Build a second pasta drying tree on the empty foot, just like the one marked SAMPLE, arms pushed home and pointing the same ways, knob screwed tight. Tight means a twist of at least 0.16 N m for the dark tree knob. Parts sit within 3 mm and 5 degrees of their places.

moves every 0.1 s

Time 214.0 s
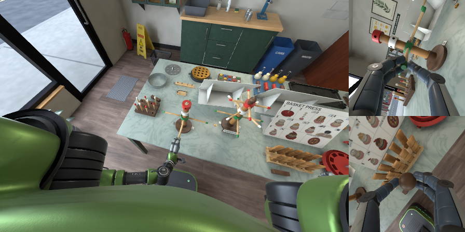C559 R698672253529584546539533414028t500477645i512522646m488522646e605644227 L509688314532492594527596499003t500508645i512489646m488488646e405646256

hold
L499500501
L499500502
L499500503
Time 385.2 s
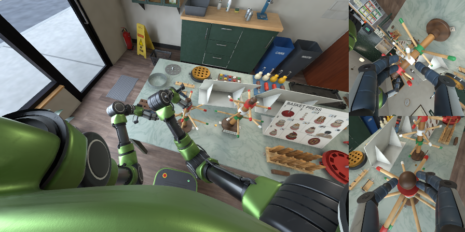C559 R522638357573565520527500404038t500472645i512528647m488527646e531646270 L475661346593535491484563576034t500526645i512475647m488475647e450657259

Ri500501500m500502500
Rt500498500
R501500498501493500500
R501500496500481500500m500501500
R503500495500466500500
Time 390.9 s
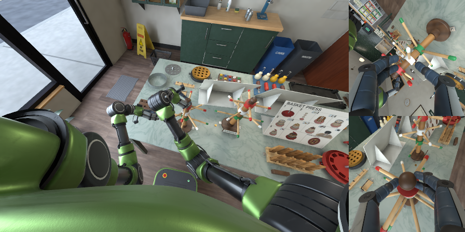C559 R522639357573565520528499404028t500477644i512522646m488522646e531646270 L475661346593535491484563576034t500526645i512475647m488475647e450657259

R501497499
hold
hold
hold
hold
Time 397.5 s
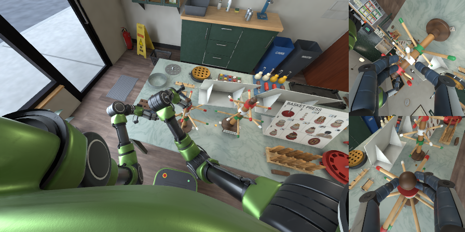C559 R522639357573565521528499404028t500478644i512523646m488522646e532646269 L475661346593535491484563576034t500526645i512475647m488475647e450657259

hold
hold
R500499499
hold
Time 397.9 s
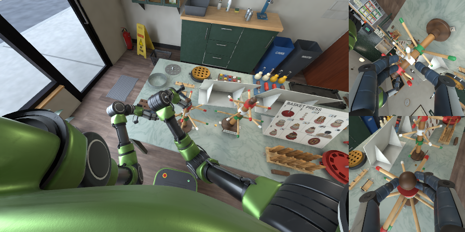C559 R522639357573565520528499404028t500478644i512523646m488522646e531646270 L475661346593535491484563576034t500526645i512475647m488475647e450657259

hold
R500498499
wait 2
Rt500512496i500489497m500490497
Rt500503499i500497499m500497499
Rt500499500i500501500m500501500
Rt500498500i500502500m500502500
Rt500497500i500503500m500503500
Rt500497500i500503500m500503500
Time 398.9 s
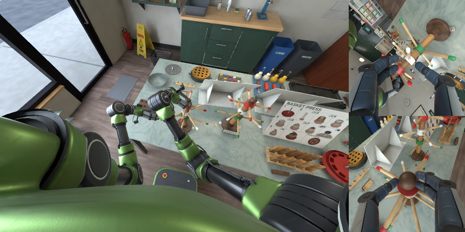C559 R522638357573565521528500404034t500474645i512526646m488525647e531646270 L475661346593535491484563576034t500526645i512475647m488475647e450657259

hold
Rm500503500
R501499498500496500500t500498500
R502499497500485500500m500502500
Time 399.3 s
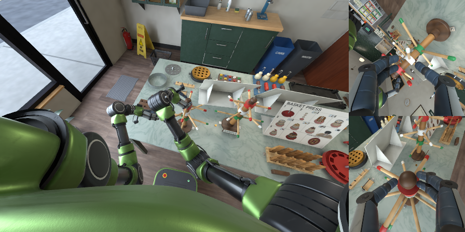C559 R522638357572565522530500405039t500472645i512528646m488528647e531646269 L475661346593535491484563576034t500526645i512475647m488475647e450657259

R503500495500471500500t500498501i500501500
R504500494500459500500
R505500494500450501500
R506499494500445501500
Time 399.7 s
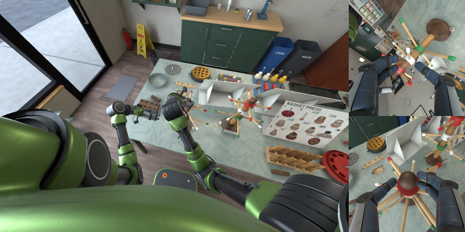C559 R522639357554566552570499429042t500470646i512529646m488529647e541652259 L475661346593535491484563576034t500526645i512475647m488475647e450657259

R506499495500443501500
R506499495501443501500
R506499497501443501500
R506498498501443501500
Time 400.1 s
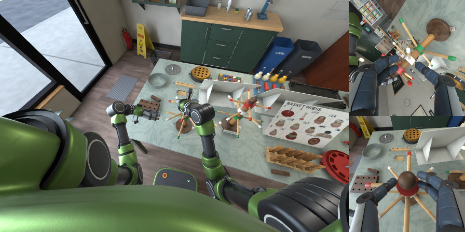C559 R523639357510566574599499487042t500470646i512529646m488529647e553656249 L475661346593535491484563576034t500526645i512475647m488475647e450657259

R506498499500443501500
R506498500500446501500
R506498500500451501500
R505498500500463501500
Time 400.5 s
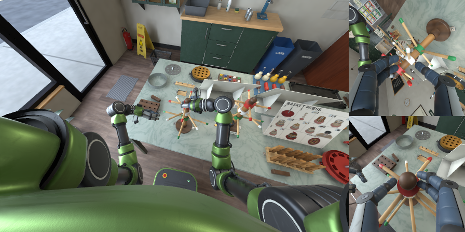C559 R523638356465565567589500546042t500470646i512529646m488529647e558654256 L475661346593535491483563576034t500526645i512475647m488475647e450657259

R504499500500478500500
R502499499499490500500
hold
hold
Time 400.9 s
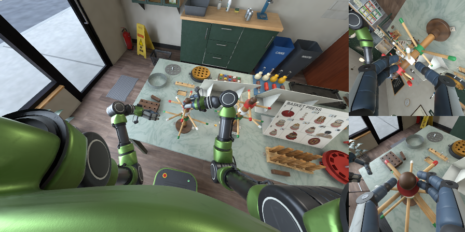C559 R524638356456565562582500558042t500470646i512529646m488529647e559653262 L475661346593535491484563576034t500526645i512475647m488475647e450657259

hold
hold
hold
R501501500
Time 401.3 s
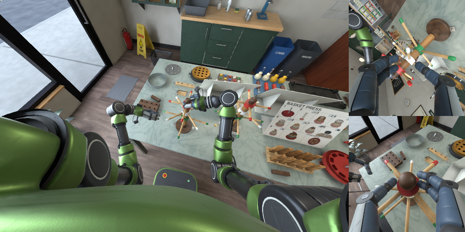C559 R524638356456566562582500558042t500470646i512529646m488529647e559653262 L475661346593535491484563576034t500526645i512475647m488475647e450657259

hold
hold
hold
Rt500505500i500496500m500496500
Rm500495500
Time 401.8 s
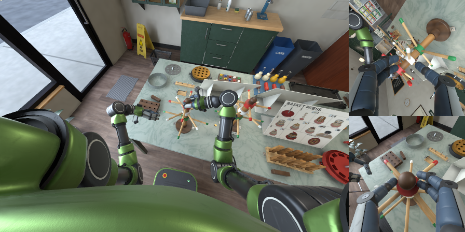C559 R524638356456566562582500558038t500472646i512527646m488527647e559653262 L475661346593535491484563576034t500526645i512475647m488475647e450657259

Rt500505500i500496500m500495500
Rt500504500i500496500m500496500
Rt500503499i500499500m500499500
Rt500513496i500492498m500491498
Rt500521492i500485496m500485495
Rt500522491i500484495m500483494
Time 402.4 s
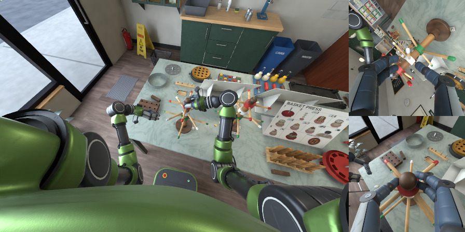C559 R524638356456566562582500558029t500478645i512524646m488523646e559653262 L475661346593535491484563576034t500526645i512475647m488475647e450657259

R500500498500503500500i500483495m500483494
R498500498500516500500m500482494
R497500497500531500500t500519493m500483495
R495500496500543500500i500484495
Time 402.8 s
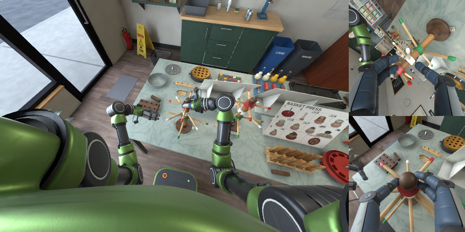C559 R523639356471566569592500539028t500478644i512524646m488523646e558654258 L475661346593535491484563576034t500526645i512475647m488475647e450657259

R495500497500550500500t500518493m500484495
R495500498501555500500t500518494
R495500499501557500500t500517494i500485495
R495500500501558500500
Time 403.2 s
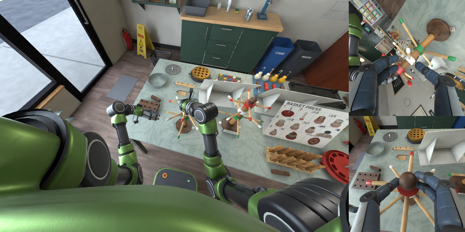C559 R523639357517566573597499478028t500478645i512524646m488522646e554656249 L475661346593535491484563576034t500526645i512475647m488475647e450657260

R494500501501558500500
R494500502502558500500
R495499503502557500500
R496499503502554500500
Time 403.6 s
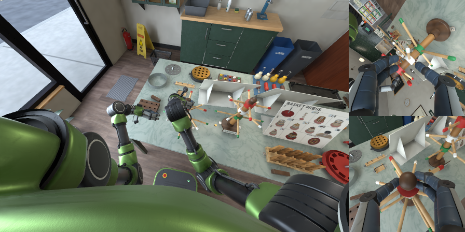C559 R523639358559566547563499423028t500478645i512523646m488522646e543653258 L475661346593535491484563576034t500526645i512475647m488475647e450657259

R497499502502550500500
R498498501502537500500
R499498500501521500500
hold
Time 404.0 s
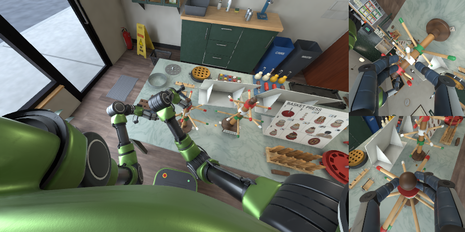C559 R522639357573565521528499404028t500478645i512523646m488522646e532646269 L475661346593535491484563576034t500526645i512475647m488475647e450657259

hold
Rt500517494i500486496m500485495
hold
hold
Rt500516494
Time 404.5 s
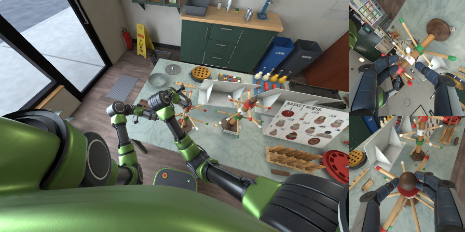C559 R522639357573565521528499404028t500478645i512524646m488522646e531646270 L475661346593535491484563576034t500526645i512475647m488475647e450657259

R500498498
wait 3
Rt500510497i500491498m500491498
Rt500502500i500498500m500498500
Rt500499500i500501500m500501500
Rt500498500i500502500m500502500
Rt500497499i500503499m500503499
Rt500497500i500503500m500503500
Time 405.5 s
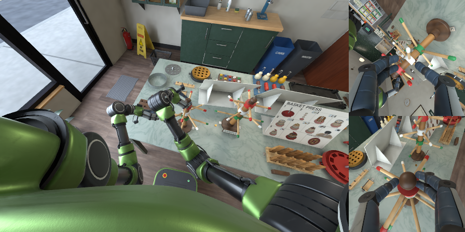C559 R522638357573565521528500404034t500474645i512526646m488525647e531646270 L475661346593535491484563576034t500526645i512475647m488475647e450657259

Ri500503500m500503500
Rt500498500i500501500
R501500498500495500500t500498500i500501500m500502500
R502500497500484500500t500498500
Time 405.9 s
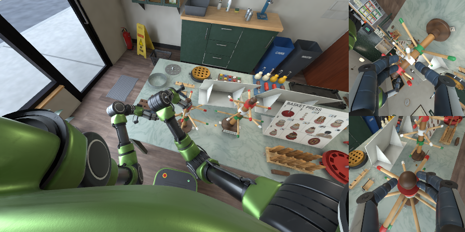C559 R522638357572565523531500405040t500471645i512528646m488528647e532646269 L475661346593535491484563576034t500526645i512475647m488475647e450657259

R503500495500470500500
R504500494500458500500
R505499494500450501500
R506499494500445501500
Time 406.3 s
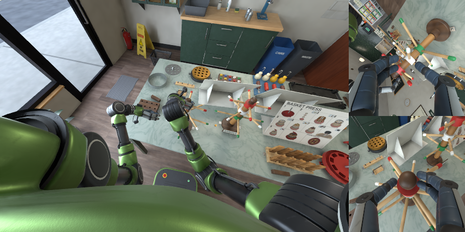C559 R522639357553566553571499430041t500471645i512529646m488529647e542652259 L475661346593535491484563576034t500526645i512475647m488475647e450657259

R506499495500443501500
R506499496501442501500
R506498497501442501500
R506498498501443501500
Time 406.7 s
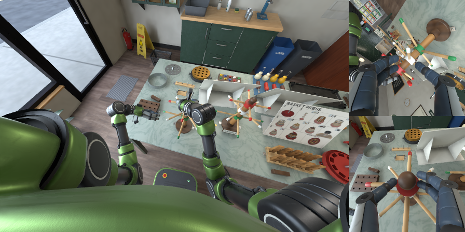C559 R523639357509566575599499489041t500471645i512529646m488529647e553656248 L475661346593535491484563576034t500526645i512475647m488475647e450657259

R506498499500444501500
R505498500500447501500
R506498500500452501500
R505498500500464501500
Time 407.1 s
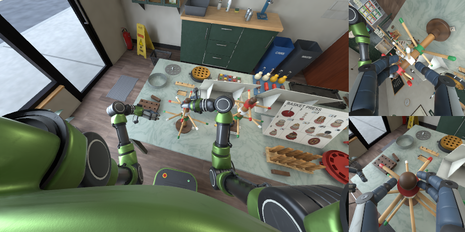C559 R523638356465565567588500547041t500471645i512529646m488529647e558654256 L475661346593535491483563576034t500526645i512475647m488475647e450657259

R504499500500479500500
hold
hold
hold
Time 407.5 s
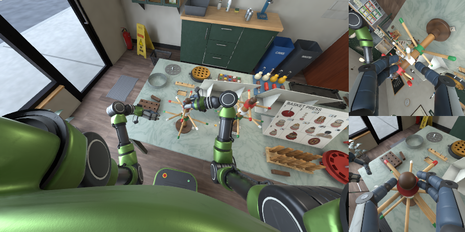C559 R524638356457565562582500557041t500471645i512529646m488529647e559653262 L475661346593535491484563576034t500526645i512475647m488475647e450657259

hold
hold
hold
hold
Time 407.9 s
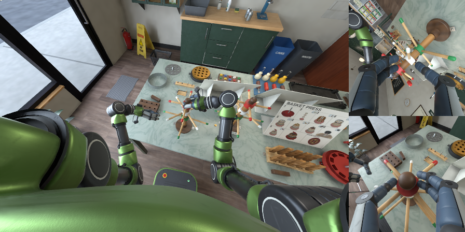C559 R524638356457565562582500557041t500471645i512529646m488529647e559653262 L475661346593535491484563576034t500526645i512475647m488475647e450657259

R500501499
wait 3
Rm500499500
Rt500504500i500496500m500495500
hold
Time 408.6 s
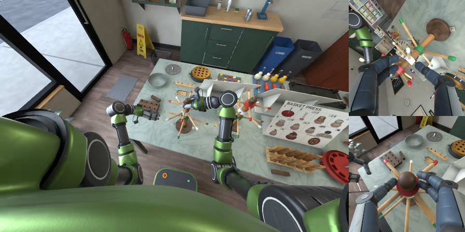C559 R524639356457565562582500557040t500471645i512528646m488528647e559653262 L475661346593535491484563576034t500526645i512475647m488475647e450657259

Rt500504500i500496500m500495500
Rt500504500i500496500m500496500
Rt500503500i500498500
Rt500513495i500490497m500490496
Rt500523490i500482494m500482493
Rt500525489i500480493m500480492
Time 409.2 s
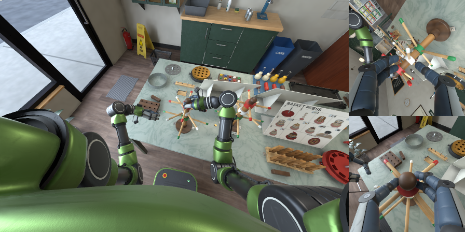C559 R524639356457565562582499557028t500477644i512523646m488522646e559653262 L475661346593535491484563576034t500526645i512475647m488475647e450657259

R499499498500510500500t500524490i500480493m500480493
R498498498499524500500t500524490m500479493
R496499497499539500500i500480493
R495499497500548501500
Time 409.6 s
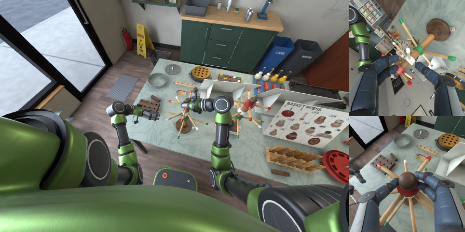C559 R523639357477567571595499531028t500478644i512523646m488522646e557654256 L475661346593535491484563576034t500526645i512475647m488475647e450657259

R495499497501553501500
R495499498501556500500
R495499500501558500500t500523491i500481494m500481493
R494499501501558500500
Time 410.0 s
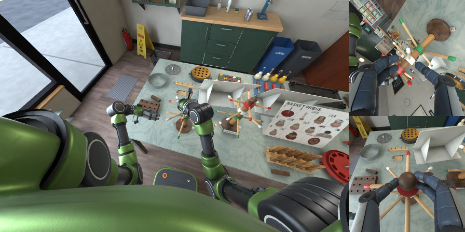C559 R523639357525567570595498468028t500478644i512523646m488522646e553656250 L475661346593535491484563576034t500526645i512475647m488475647e450657259

R494499502502558501500
R494499502502557500500t500522492
R495499502502555500500i500482494
R496498503502552500500
